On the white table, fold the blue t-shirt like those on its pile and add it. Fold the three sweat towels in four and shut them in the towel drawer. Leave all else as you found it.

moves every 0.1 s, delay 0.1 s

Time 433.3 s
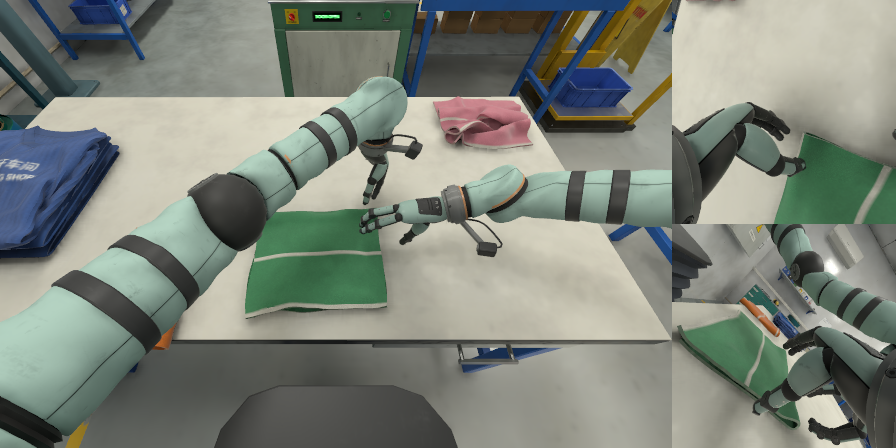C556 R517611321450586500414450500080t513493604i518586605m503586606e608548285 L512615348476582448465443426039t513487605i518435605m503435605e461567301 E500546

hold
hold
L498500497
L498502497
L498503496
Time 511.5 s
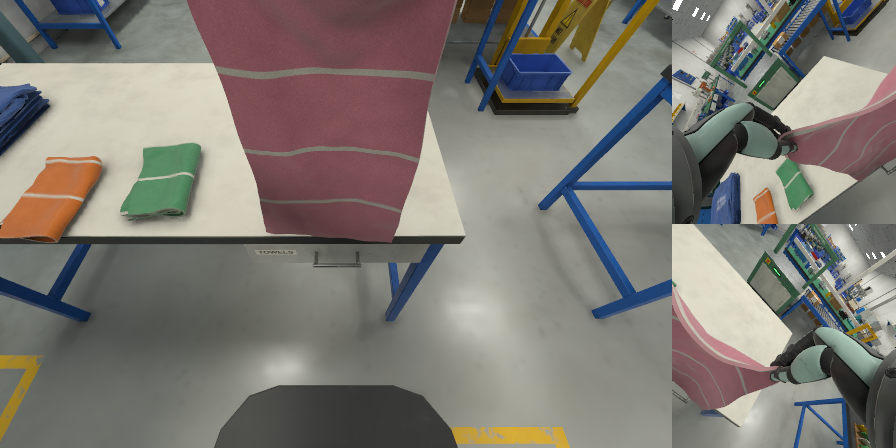C556 R517516332500600500500500600000t512532606i519542605m504543606e581508294 L465516331500600500501500400000t515463604i520452606m504457604e402509291 E500546

hold
hold
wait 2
R500499498
R500503497 L500503497
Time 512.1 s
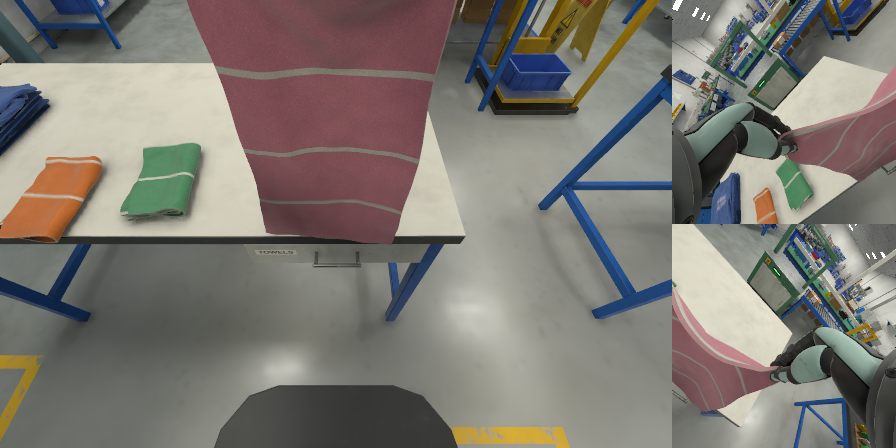C556 R517516332500600500500500600000t511532606i519542605m504543606e581508294 L465516331500600500501500400000t515463604i520452606m504457604e402509291 E500546

R501507495 L500508495
R501512495 L500512495
R500515496 L500515496
R500518498 L500517498
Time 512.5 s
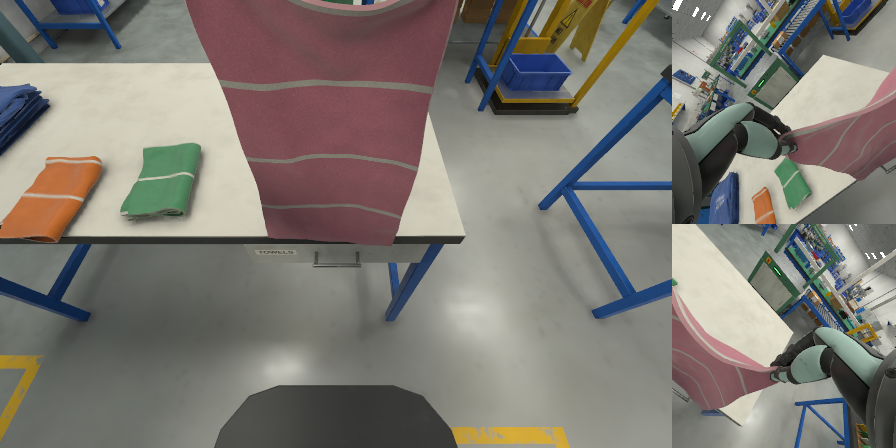C556 R517520330500600500500500600000t511532606i519542605m504543606e583510294 L465520330500600500501500400000t515463604i520452606m504457604e401511291 E500546

R500519502 L501518501
R500517508501500500500 L500517508501500500500e500519509
R500514514502500500500 L500515514502500500500e503523512
R500510517 L500510517502500500500e504519511
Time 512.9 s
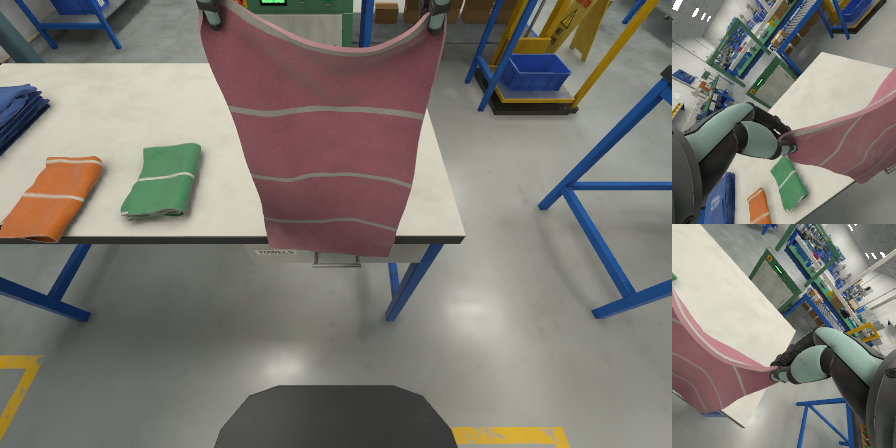C555 R517529332500600501500499600000t512532606i519542605m504543606e584516296 L465528332500600501501501400000t515463604i520452606m504457604e399517293 E500546

R500505519502500500500 L500505520502500500500
R500502520 L500502521
R501502521502500500500 L500502521502500500500
R500502521502500500500e489519510 L500502521
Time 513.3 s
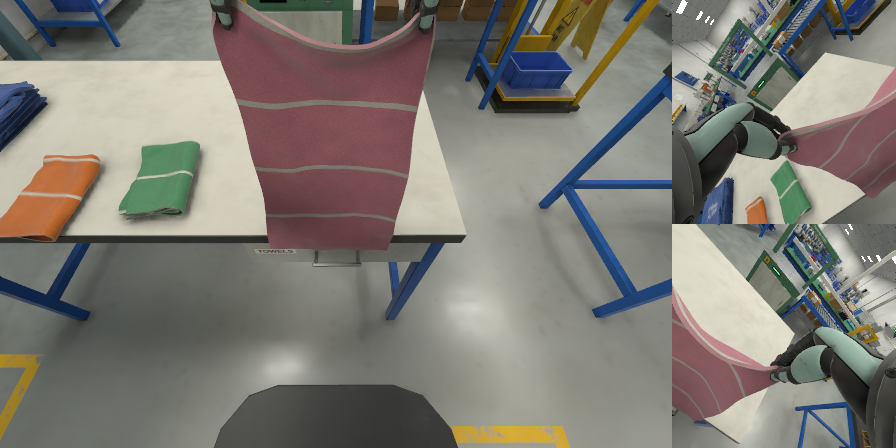C556 R517531341500600503500497600000t511532606i519542605m504543606e582521298 L465531341500600503501503400000t515463604i520452606m504457604e401522296 E500546

R500503522502500500500e490520509 L500503521502500500500
R500505522502500500500 L500504521503500500500
R500506521502501500500 L500505521e511518509
R500504520 L500505521502500500500e512519509
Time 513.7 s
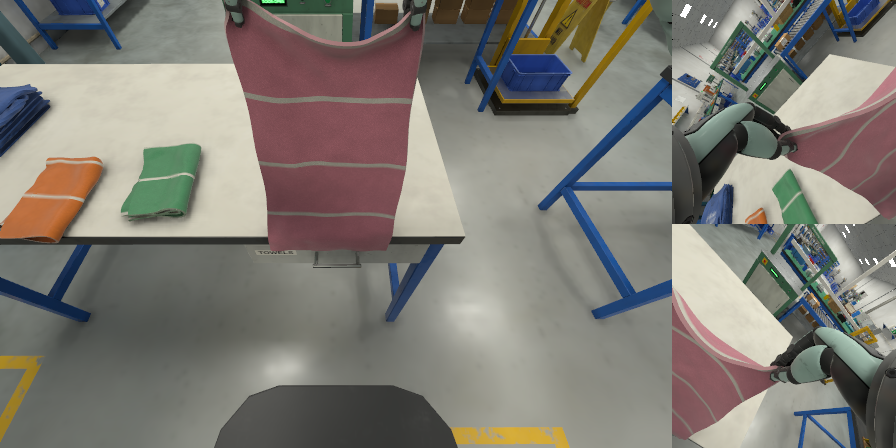C555 R517534352500600505499495600000t511532606i519542606m504543606e578529303 L465534351500600505500505400000t515463604i520452606m504458604e405529300 E500546

R500505520502500500500 L500505520
R500505520 L500505520502500500500
R500505520502500500500 L501505520
R500506519503500500500 L501506519502500500500
